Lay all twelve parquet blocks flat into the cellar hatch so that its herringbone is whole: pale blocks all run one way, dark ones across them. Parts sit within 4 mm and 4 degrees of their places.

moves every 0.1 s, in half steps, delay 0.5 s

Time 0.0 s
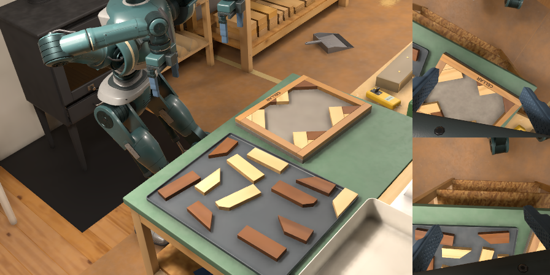C538 R446725606500600500547500588110e374674585 L502709654500600500547500588110e507668728

hold
B500499503
B501497510
B501494520
B502490530
B503487540
B504484549
B504481557
B504479564
B505477571
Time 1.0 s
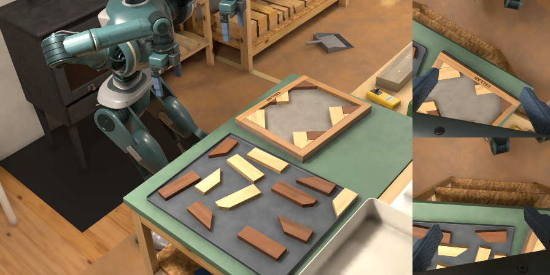C538 R449725606500600500544500590110e377674583 L503709656500600500544500590110e506668729

B506476575
B507474580
B507474582
B507473583
B507473584
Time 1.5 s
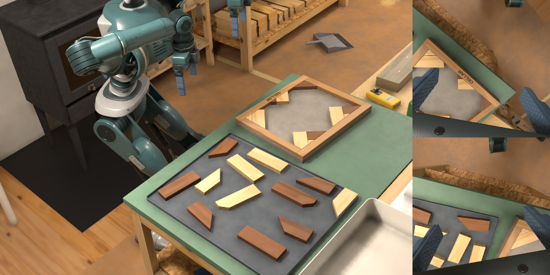C538 R466725606500600500525500597110e398674570 L509709665500600500525500597110e497668737

B507474582
B507474581
B506475577
B505477571
B505479565
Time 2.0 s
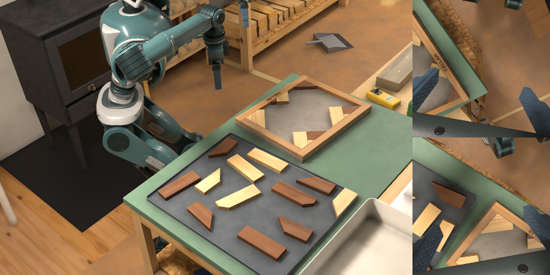C538 R492725613500600500493500600110e442674557 L514709683500600500493500600110e478668749

B505482558
B504484551
B503487542
B502490532
B501493522
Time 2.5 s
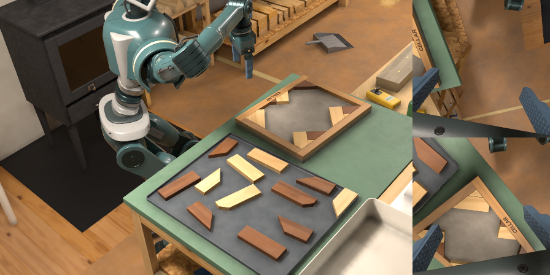C538 R510726625500600499468500595110e473674557 L513709698500600500468500595110e464668752

B500496512
hold
hold
hold
hold
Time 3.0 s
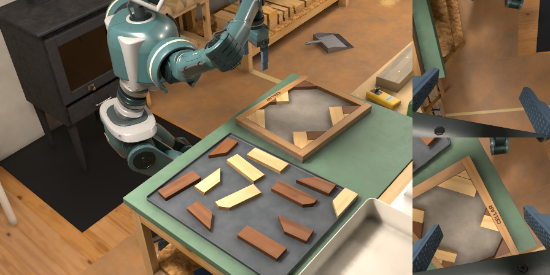C538 R520726635500600499453500588110e497674563 L511709707500600500453500588110e452668753

hold
R503498497500502500500
R512496495502510499500
R522492492503520497500
R534488485505532496500e488500492
R545484476506542495500e483500488
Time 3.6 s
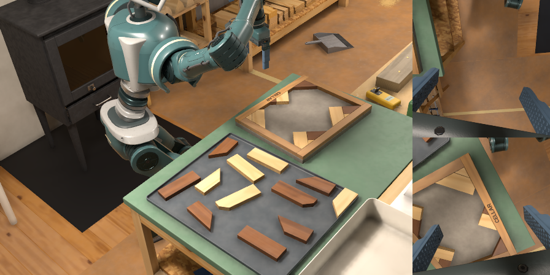C538 R520726635500600500452500588110e498674563 L511709708500600500453500588110e452668753

R553480467508552494500e480502485
R564476455511562494500e480506482
R572474443511572494500e478508479
R578474428513582494500e475510479
R577476414515588496500e474514477
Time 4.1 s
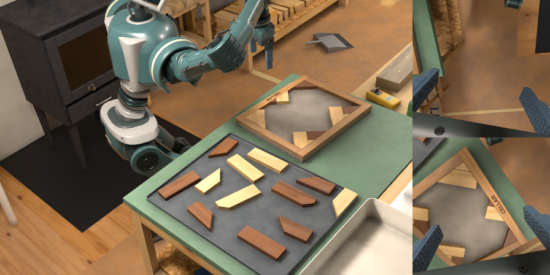C538 R527723632503600502473498596110e495674561 L511709708500600500453500588110e452668753

R579478394516596495500e471518474
R575482380516600497500e471520474
R569490363518606500500e474522475
R558500349520610502500
R546510338521614504500
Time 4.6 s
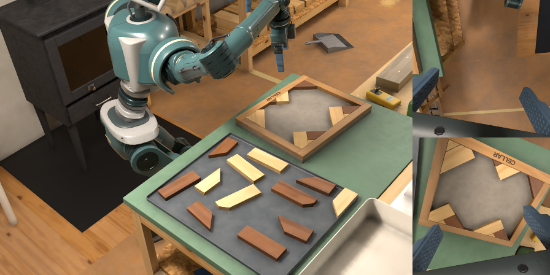C538 R544717618511599508531489594110e491676557 L511709708500600500453500588110e452668753

R531520333521614504500e474534475
R517532328521616506500e477542475
R503546333520612509500e484536480
R488556334517610512500e483534483
R474562345516606513500e487536485
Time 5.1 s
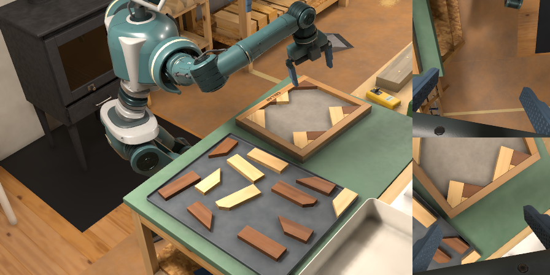C538 R561714583521597510593477528110e484682550 L511709708500600500453500588110e452667753

R463568357514604514500e489538486
R455570369513598515500e491536489
R449570384511592517500e494534492
R445570398508584516500e495532494
R443566412505576516500e498532494
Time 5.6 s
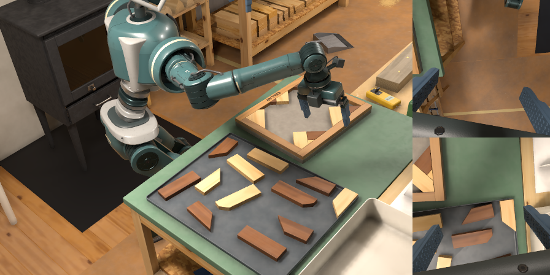C538 R562725539522597506572488432110e478691544 L511709708500600500453500588110e452668753

R445560423504570515500e499528496
R451552440503560513500e500524497
R454544450502552512500e499518498
R460536460500544510500e499514498
R469528471499534508500e502508499
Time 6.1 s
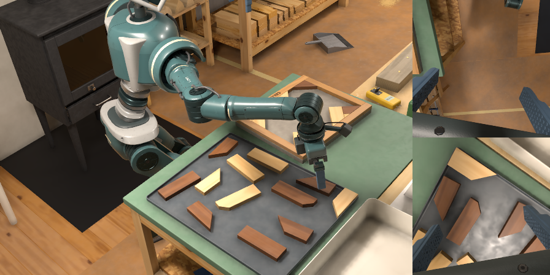C538 R548745506511599501490502401110e477702541 L511709708500600500453500588110e452668753

R479520481499522506500e500508500
R486512489498514504500e499504498
Re499502498
hold
hold
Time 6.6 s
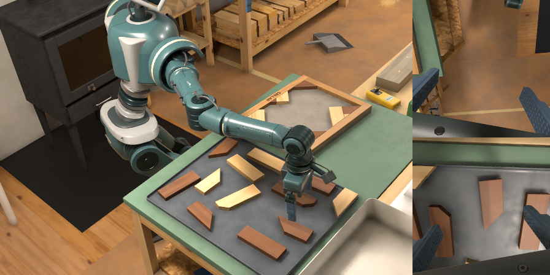C538 R537755494503600500450502414110e477707541 L511709708500600500453500588110e452668753

R500500500
R500500500500500500460
R499508498501500502460
R499518498501500502460
R500534500500500503460
R502546499498500501465
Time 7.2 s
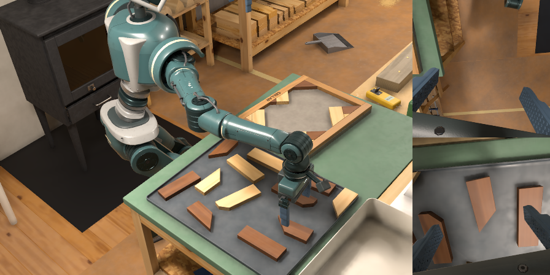C538 R535757492500600499442500418110e477708541 L511709708500600500453500588110e452668753

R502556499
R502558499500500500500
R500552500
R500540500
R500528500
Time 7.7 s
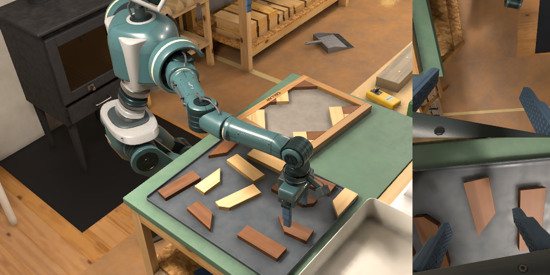C538 R534762492499600500442499418078e477708541 L511709708500600500453500588110e452668752

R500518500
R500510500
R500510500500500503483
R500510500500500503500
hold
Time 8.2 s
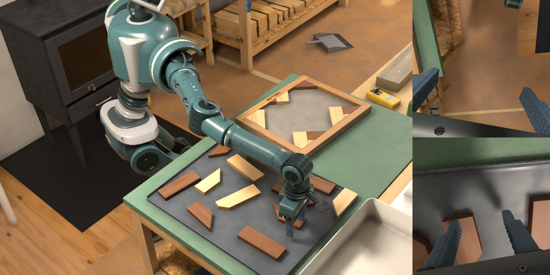C538 R534776492499600500442499418056e479712541 L511709708500600500453500588110e452668753

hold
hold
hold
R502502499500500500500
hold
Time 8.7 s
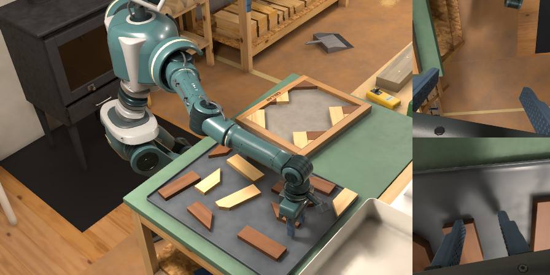C538 R534776492499600500442500418040e479712541 L511709708500600500453500588110e452668753

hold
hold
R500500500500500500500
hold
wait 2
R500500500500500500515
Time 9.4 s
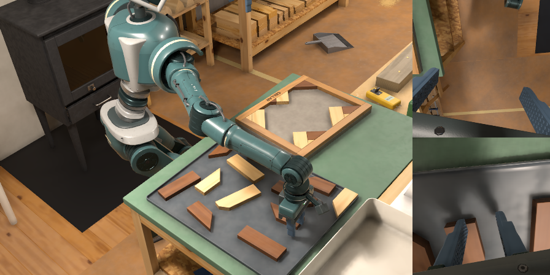C538 R534776492500600501442500418039e479712541 L511709708500600500453500588110e452668752

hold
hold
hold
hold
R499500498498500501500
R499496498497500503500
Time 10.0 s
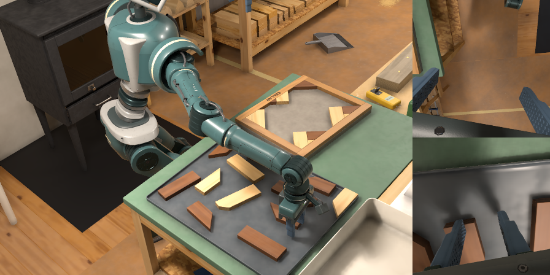C538 R534776492500600501442501418049e479712541 L511709708500600500453500588110e452668752

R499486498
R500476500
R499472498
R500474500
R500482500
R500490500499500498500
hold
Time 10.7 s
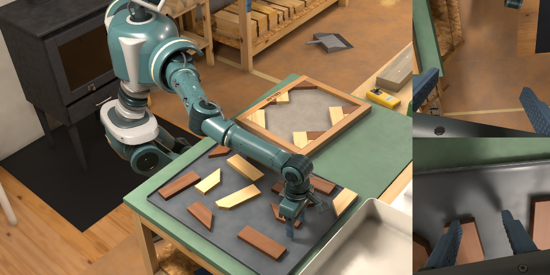C538 R534774492499600500442499418054e478711541 L511709708500600500453500588110e452668752

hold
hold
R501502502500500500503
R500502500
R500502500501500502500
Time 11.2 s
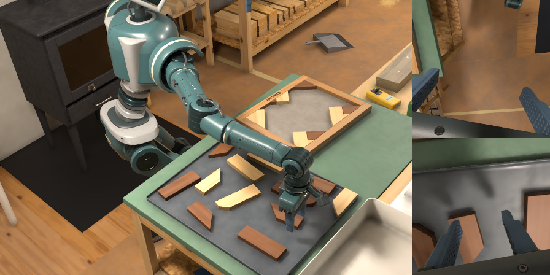C538 R534769492500600499442499419054e477710540 L511709708500600500453500588110e452668752

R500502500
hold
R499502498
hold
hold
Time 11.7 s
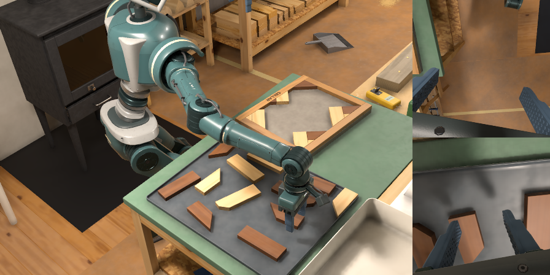C538 R534769492500600499442499419057e477710541 L511709708500600500453500588110e452668752

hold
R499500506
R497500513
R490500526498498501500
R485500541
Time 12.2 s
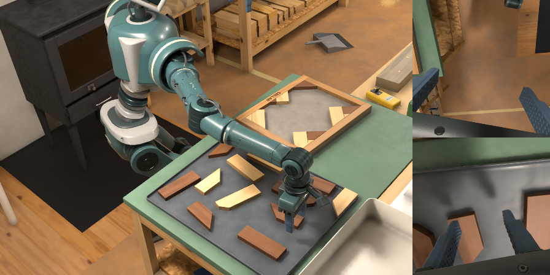C538 R534770492499600500442499418057e478710541 L511709708500600500453500588110e452668752

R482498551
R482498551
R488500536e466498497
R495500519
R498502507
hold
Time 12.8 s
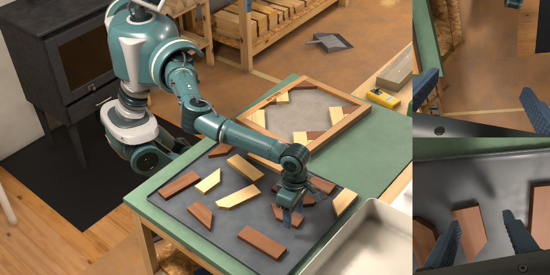C538 R532770498498600499443498418057e469707539 L511709708500600500453500588110e452668752

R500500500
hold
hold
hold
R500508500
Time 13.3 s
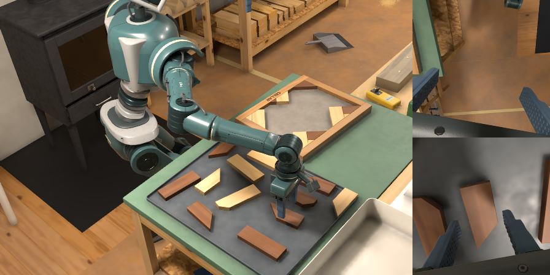C538 R530770505499600499443498418057e464707538 L511709708500600500453500588110e452668752

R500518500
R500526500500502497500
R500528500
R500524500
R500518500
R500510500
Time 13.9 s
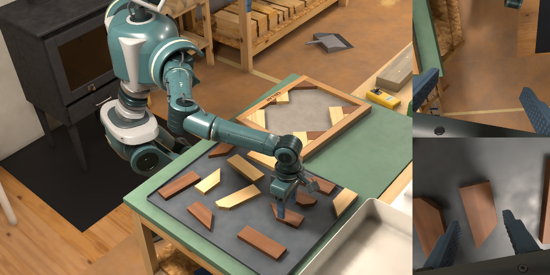C538 R530771505498600499443498418057e464707538 L511709708500600500453500588110e452668752

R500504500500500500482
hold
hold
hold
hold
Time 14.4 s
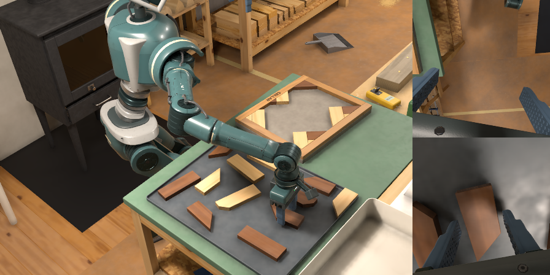C538 R530777505500600499442499418057e464708538 L511709708500600500453500588110e452668752

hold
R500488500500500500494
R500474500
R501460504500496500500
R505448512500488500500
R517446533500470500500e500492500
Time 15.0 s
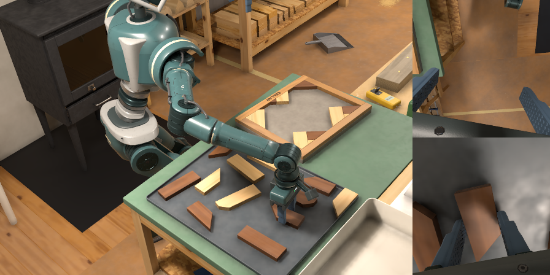C538 R530777505500600499442499418044e464708538 L511709708500600500453500588110e452668752

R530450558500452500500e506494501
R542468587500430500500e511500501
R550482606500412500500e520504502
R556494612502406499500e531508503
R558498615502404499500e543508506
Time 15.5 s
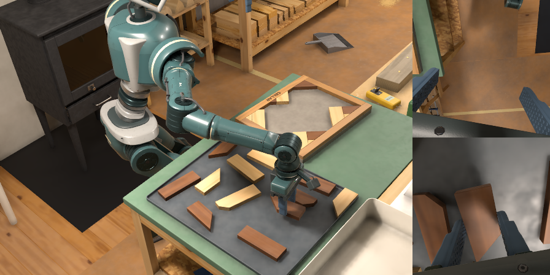C538 R531768507500600499447499415044e463706539 L511709708500600500453500588110e452668752

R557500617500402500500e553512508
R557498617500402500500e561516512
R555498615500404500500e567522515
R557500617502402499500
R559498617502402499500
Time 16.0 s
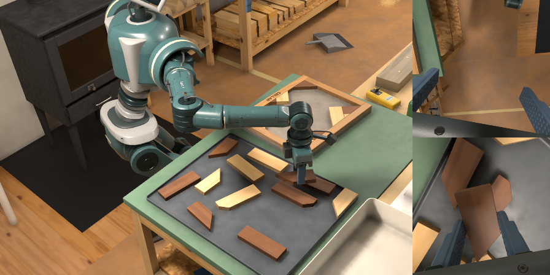C538 R543762531500600499515499401044e467706539 L511709708500600500453500588110e452668752

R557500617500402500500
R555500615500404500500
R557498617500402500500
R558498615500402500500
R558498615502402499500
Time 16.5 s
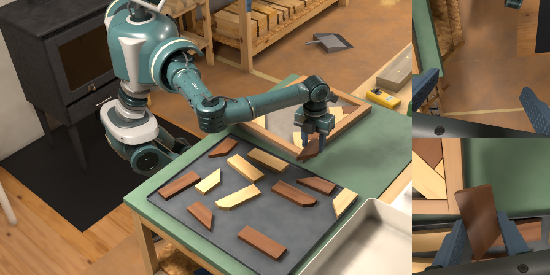C538 R560762565500600500591500458044e488711544 L511709708500600500453500588110e452668752

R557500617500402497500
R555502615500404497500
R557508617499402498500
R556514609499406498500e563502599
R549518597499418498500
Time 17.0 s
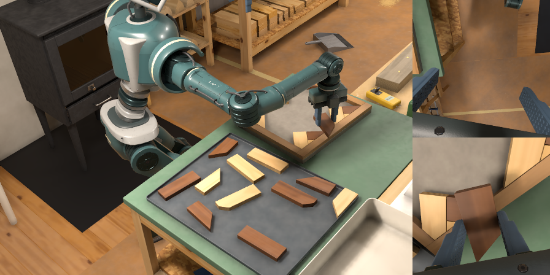C538 R574762592499600500593501536044e507717555 L511709708500600500453500588110e452668752

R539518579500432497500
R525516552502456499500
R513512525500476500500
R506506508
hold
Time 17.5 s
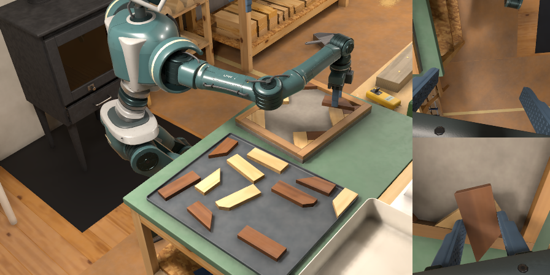C538 R588764622499600499534501594044e526720579 L511709708500600500453500588110e452668752

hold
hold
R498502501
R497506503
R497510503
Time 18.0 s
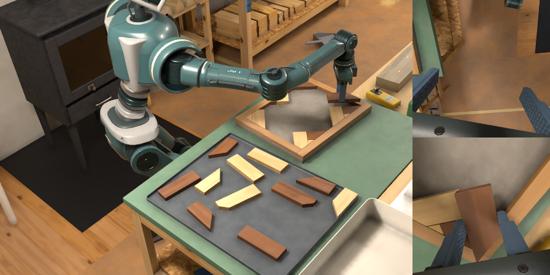C538 R593767631500600499506501600044e531721591 L511709708500600500453500588110e452668753

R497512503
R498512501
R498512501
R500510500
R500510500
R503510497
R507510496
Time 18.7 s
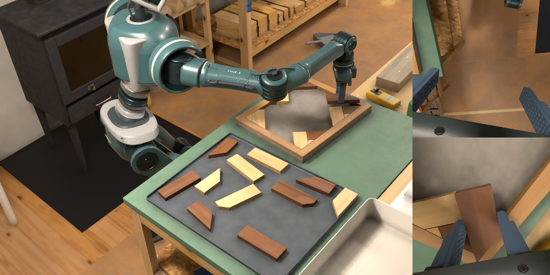C538 R592770632500600499506501600044e531722591 L511709708500600500453500588110e452668753

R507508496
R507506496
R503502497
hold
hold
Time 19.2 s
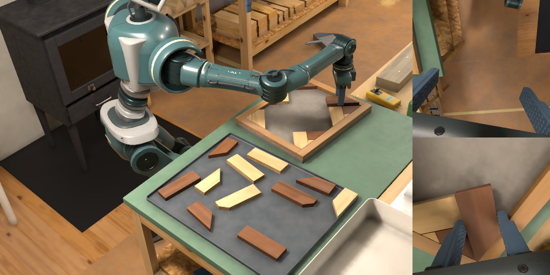C538 R593772632500600499506501600044e531723591 L511709708500600500453500588110e452668753

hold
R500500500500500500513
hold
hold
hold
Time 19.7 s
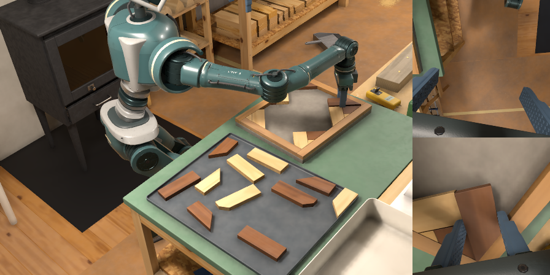C538 R594773631500600499506501600044e531723592 L511709708500600500453500588110e452668753

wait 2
R500494500
R497486497500502500500
R492476484502504499500
R481470464502506499500
R462470435500512500500
R447474409498516501500
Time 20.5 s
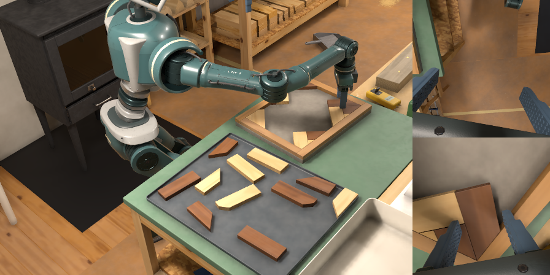C538 R594773631500600499506501600057e531723592 L511709708500600500453500588110e452668753

R437484389500520500500
R431494378500524500500
R429500375500524500500
R427502376500524503500
R427502376500524503500
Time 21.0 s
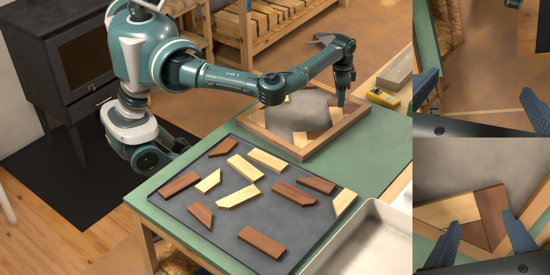C538 R588767621500600499513501599057e525721578 L511709708500600500453500588110e452668753

R430500376501524502500
R429500375500524500500
R428502378500522500500e400470453
R427504376498522501500e400476463
R431504378501524502500
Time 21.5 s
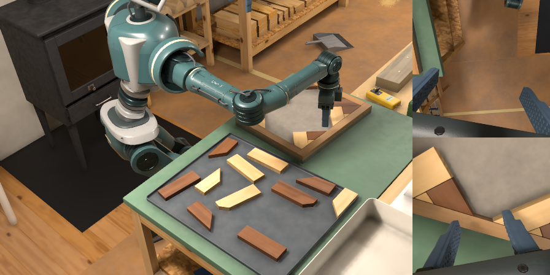C538 R572765593501600499531501595057e507717556 L511709708500600500453500588110e452668753

R430510376501524502500
R432514382498522501500
R440516394498520501500e440492493
R452516416500516500500
R470514447500510500500
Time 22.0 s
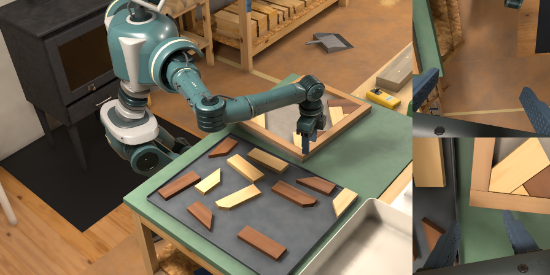C538 R553765561501600499550501587057e481709542 L511709708500600500453500588110e452668753

R484512471
R495506491
hold
hold
R502508499
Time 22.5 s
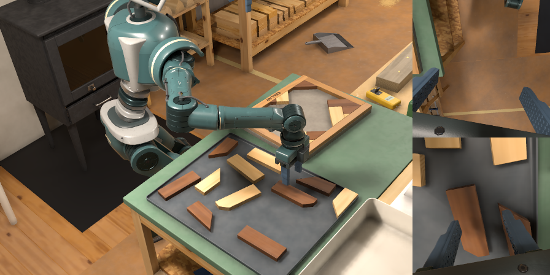C538 R536769531500600499566500575057e461705538 L511709708500600500453500588110e452668753

R503518497500502500500
R503526497
R502528499
R502524499497500500500
R500518500
